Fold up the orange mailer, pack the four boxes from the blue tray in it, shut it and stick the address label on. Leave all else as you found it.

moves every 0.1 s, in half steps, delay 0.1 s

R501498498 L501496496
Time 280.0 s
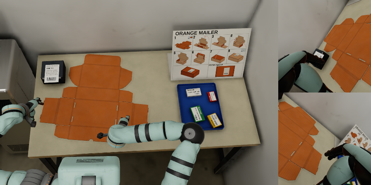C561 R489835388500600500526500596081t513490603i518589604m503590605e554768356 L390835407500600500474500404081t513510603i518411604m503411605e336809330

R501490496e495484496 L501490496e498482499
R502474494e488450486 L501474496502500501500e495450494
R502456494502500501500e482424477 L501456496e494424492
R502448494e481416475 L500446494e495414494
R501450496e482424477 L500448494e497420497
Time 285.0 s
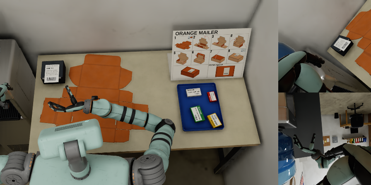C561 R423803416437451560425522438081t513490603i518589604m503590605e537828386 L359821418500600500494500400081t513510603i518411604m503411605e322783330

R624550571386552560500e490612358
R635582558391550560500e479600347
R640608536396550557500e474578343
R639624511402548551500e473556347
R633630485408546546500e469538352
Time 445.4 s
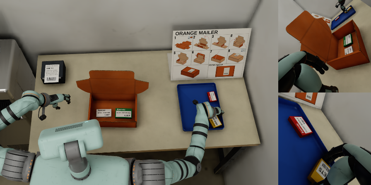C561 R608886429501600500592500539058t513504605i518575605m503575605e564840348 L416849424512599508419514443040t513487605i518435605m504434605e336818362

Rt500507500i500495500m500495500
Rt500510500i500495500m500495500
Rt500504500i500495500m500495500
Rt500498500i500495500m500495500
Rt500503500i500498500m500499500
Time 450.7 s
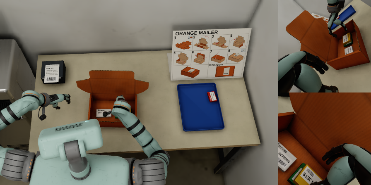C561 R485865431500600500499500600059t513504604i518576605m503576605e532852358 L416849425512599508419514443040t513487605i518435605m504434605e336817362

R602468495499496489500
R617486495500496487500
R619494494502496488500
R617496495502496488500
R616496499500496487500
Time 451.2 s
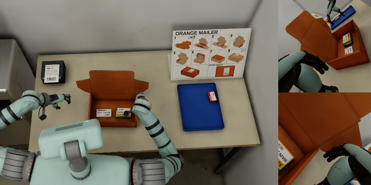C561 R514859430510599501496499600074t513496604i518583605m503582605e547848354 L416849425512599508419514443040t513487605i518435605m504434605e336818362

R616498505500496485500
R616502512502496486500
R613506521502496486500
R612508529500496485500
R609508535501496484500
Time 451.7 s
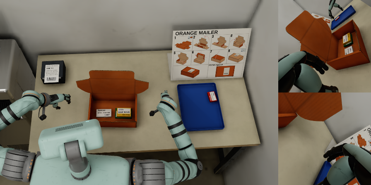C561 R546860434523597503491499600074t513496604i518583605m503583605e566840346 L416849425512599508419514443040t513487605i518435605m504434605e336818362

R607510540503496484500
R606512542503496484500
R604510542503496484500
R604510542502496486500
R604512542502496486500
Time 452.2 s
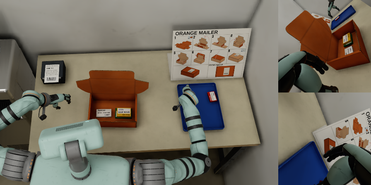C561 R576863446536593505487500599074t513496604i518583605m503583605e573831348 L416849425511599508419514443040t513487605i518435605m504434605e336818362

R604512542503494484500
R604512542503494484500
R604512542503496484500
R597510539503496484500
R555506524
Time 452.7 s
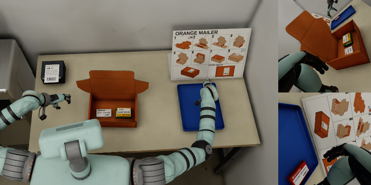C561 R606867458548588508482501598074t513496604i518583605m503583605e574823360 L416849425511599508419514443040t513487605i518435605m504434605e336817362

R515500507
R498496499
R497496497501500498500
hold
hold
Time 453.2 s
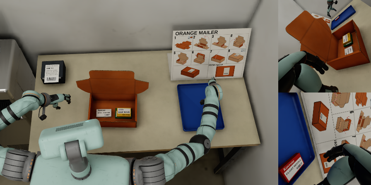C561 R611868460550586509482500598074t513496604i518583605m503583605e572820365 L416849425511599508419514443040t513487605i518435605m504434605e336817362

hold
hold
R496496499
R494496498
hold
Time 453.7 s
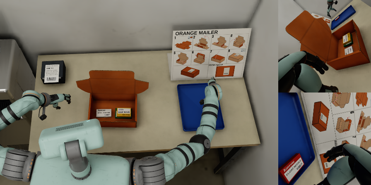C561 R611868460550586509482501598074t513496604i518583605m503583605e572820365 L416849425511599508419514443040t513487605i518435605m504434605e336817362

hold
hold
R499524497
R497550495
R498560493
R500558494
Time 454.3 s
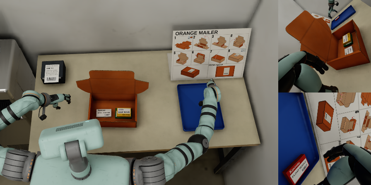C561 R610874460550586509482501598074t513496604i518583605m503583605e570822366 L416849425511599508419514443040t513487605i518435605m504434605e336817362

R499546496
R497534497
R499516497
hold
R499496497
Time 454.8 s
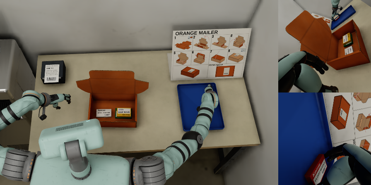C561 R611886459550586509482501598074t513496604i518583605m503583605e565823371 L416849425511599508419514443040t513487605i518435605m504434605e336817362

hold
Rt500504500i500496500m500497500
Rt500509500i500490500m500492500
Rt500512500i500488500m500488500
Rt500503500i500497500m500499500
Rt500508500i500495500m500498499
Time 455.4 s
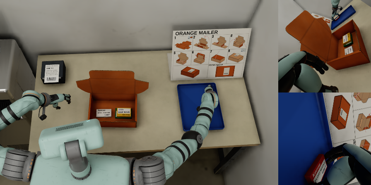C561 R611886460550586509482501598057t513504604i518574605m503574605e565823371 L416849425511599508419514443040t513487605i518435605m504434605e336817362

Rt501515499i499491500m500497499
R499488497t501517499i499489500m501495500
R497450497t501518499i499486500m501494500
R487414494i500484499m500494500
R456418480m500496500
R420438466500504500500
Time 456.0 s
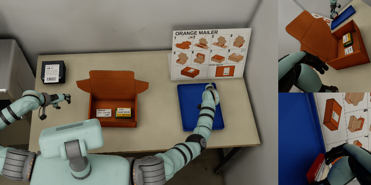C561 R609877459551586509482501598053t513507605i518574605m503571605e570823365 L416849425511599508419514443040t513487605i518435605m504434605e336817362

R400458458500506500500
R389472454500506500500
R385478453499506502500
R385480453499506502500
R386480455500506500500
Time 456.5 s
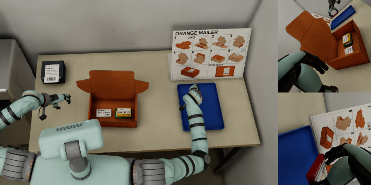C561 R583866448551586507486500599053t512506605i519573605m503571605e572831350 L416849425511599508419514443040t513487605i518435605m504434605e336818362

R384480455500506500500
R385480453497506501500t502518498
R384480455497506501500
R383482459
R381484464500504500500
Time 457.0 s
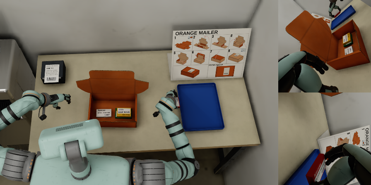C561 R552861436551586505492500600053t513506605i519573605m503571605e561843347 L416849425511599508419514443040t513487605i518435605m504434605e336817362

R378488474500506500500
R376490482
R375492490498504499500
R375496496e408508538
R376496500500502500500e422496542
